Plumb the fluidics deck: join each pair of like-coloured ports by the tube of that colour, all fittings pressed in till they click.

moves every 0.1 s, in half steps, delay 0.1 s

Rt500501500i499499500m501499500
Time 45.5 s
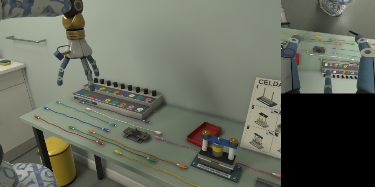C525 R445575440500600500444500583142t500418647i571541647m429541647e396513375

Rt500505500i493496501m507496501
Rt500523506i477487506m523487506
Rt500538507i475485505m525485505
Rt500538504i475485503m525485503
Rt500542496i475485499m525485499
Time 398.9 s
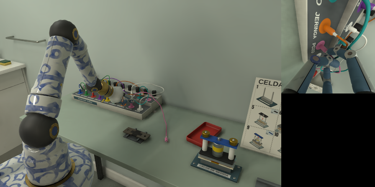C525 R479642528562563547550422537018t500522619i514503641m485503640e430535455

Ri505506504m495506505
Ri501504505m500504505
Ri497502503m504501503
Rt500500501i497501502
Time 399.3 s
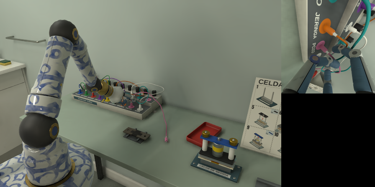C525 R479642528562563547550422537026t500522618i519509646m481509645e430535455

Rm502500501
Rt500500502
Ri499500500
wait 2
R495494496
R490484493
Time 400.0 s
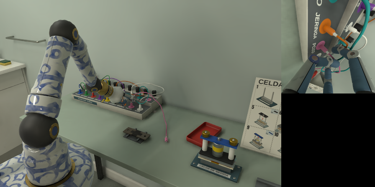C525 R479642528562563547550422537024t500522620i517509647m483509646e430535454

R485466486499500502500
R485448481496500505500
R489434479487496513500
R497424480480492523500
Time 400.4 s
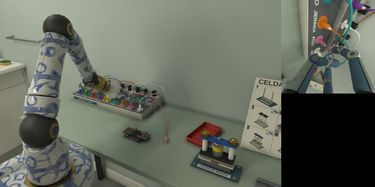C525 R476632524559567545553426541024t500522620i517509647m483509646e428528445

R503420487476490527500
R506424492475488529500
R508426493475488529500
R510416490472486529500
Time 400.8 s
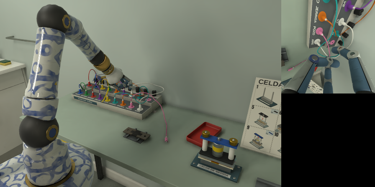C525 R476616522541584536562445556024t500522620i517509647m483509646e434521432

R514396488469480534500
R524390475469478534500
R540398458470476530500
R558424438473476522500
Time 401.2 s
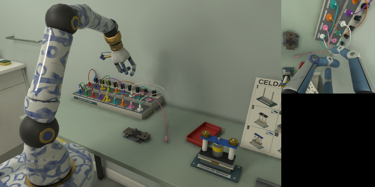C525 R481594516517596520561473575024t500522620i517509647m483509646e442522428

R574454423477478517500e549514489
R583478415479480514500
R588492409481478511500
R585502409484478508500
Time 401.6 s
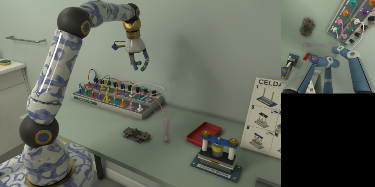C525 R497587498504600508549491587024t500522620i517509647m483509646e452524424

R583512408485480506500
R579532414485480506500
R568560428484478505500
R551586446481478505500
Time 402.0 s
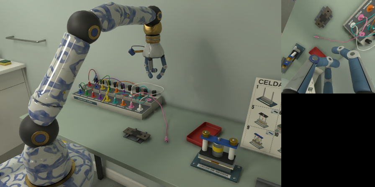C525 R514594480499600498534503594024t500522620i517509647m483509646e460528421

R534608466477480507500
R520618480472480506500
R515622487466478504500e550562546
R512620491462478504500
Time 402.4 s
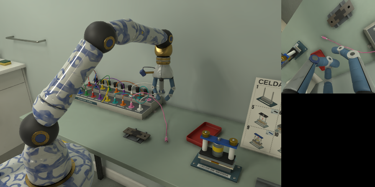C525 R519619473495597477518523596024t500522620i517509647m483509646e470538428

R510618493459480504500
R509604495460482502500
R506584495467486500500
R504562495480492500500
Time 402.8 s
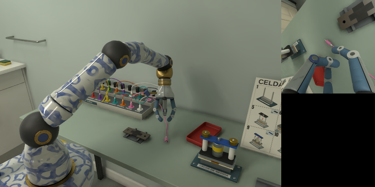C525 R521641471497587450505550587024t500522620i517509647m483509646e477556443

R502538497490496500500
R502520497
hold
hold
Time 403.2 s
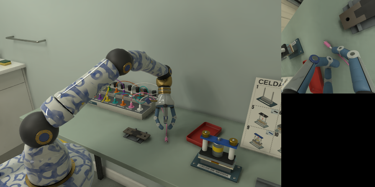C525 R522647470498584446503554584024t500522620i517509647m483509646e478561445

hold
hold
R501506496500502500500
R500516490500504500500
R501528486500506500500
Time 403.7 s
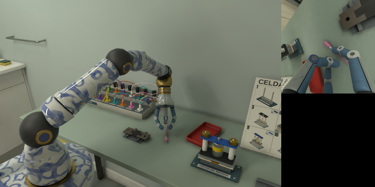C525 R522648470497585447504553584024t500522620i517509647m483509646e478561445

R501536483501506498500
R500534487501504498500
R500524493
R501514496
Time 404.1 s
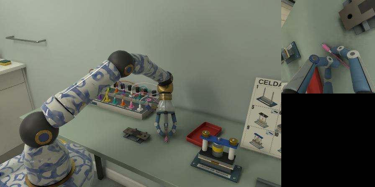C525 R522655467496585447507553584024t500522620i517509647m483509646e480563445

R501508498
R501506498i500502501m500501501
Ri501504502m500503502
Ri502507503m500505502
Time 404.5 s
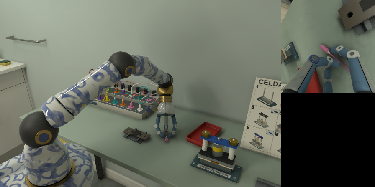C525 R522656467496585447507553584022t500522620i516507646m484508646e480563445

Ri502509503m499507503
Ri490500501m508500502
Ri478490487m522489487
Ri480490487m520490487
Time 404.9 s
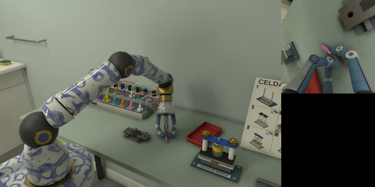C525 R522656467496585447507553584012t500522620i508506645m492505646e480563445

Ri485492488m515492488
Ri486499492m513499492
hold
Ri487501494m513501494
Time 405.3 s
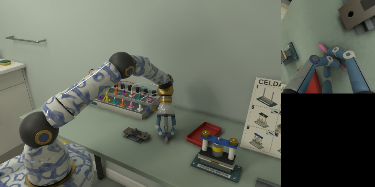C525 R522656466496585447507553584008t500522620i507501642m492500642e480563445

Rt500500498
Ri488499493m513499493
Rt500500498
hold
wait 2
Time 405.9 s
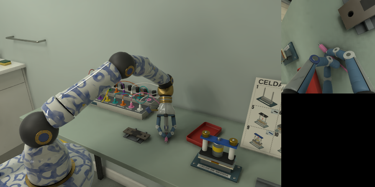C525 R522656466496585447507553584008t500522617i507501642m492501643e480563445

Rt500500501i489497494m511497494
Rt500499502i483493486m517494487
hold
Ri483495487
Rt500501498i484498490m516499490
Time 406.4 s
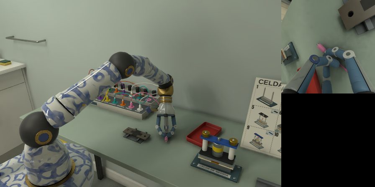C525 R522656466496585447507553584008t500521619i507497640m493497640e480563445

hold
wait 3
R498492499
R497480500502500501500
R498462503510498500500
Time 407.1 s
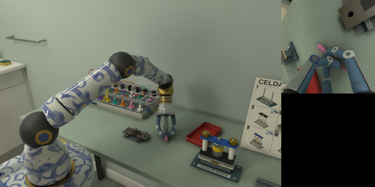C525 R522655466496585447507553585009t500522617i507497640m493497640e480562444

R497450508520494500500
R495448519533488500500
R496456532546484500500
R497472546553482500500e496446434
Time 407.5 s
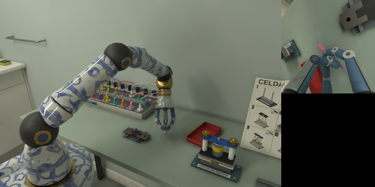C525 R521646470499593464502536593009t500522617i507497640m493497640e476548434

R499486554553482503500e506468436
R501494561554482506500
R500500563557480508500
R500500563557480508500
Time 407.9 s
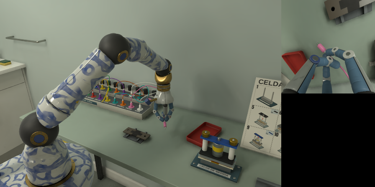C525 R521643484499600503488497599009t500522617i507497640m493497640e479544422

R501502561557480511500
R500502563555480514500
R500504563553482516500
R496504565555482517500
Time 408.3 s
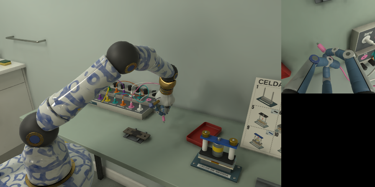C525 R520642498488591540476458588008t500522617i507497640m493497640e489553410

R492502562554482519500
R486500565547484518500i484498490
R477500566536486515500i484497489
R472494566523492510500
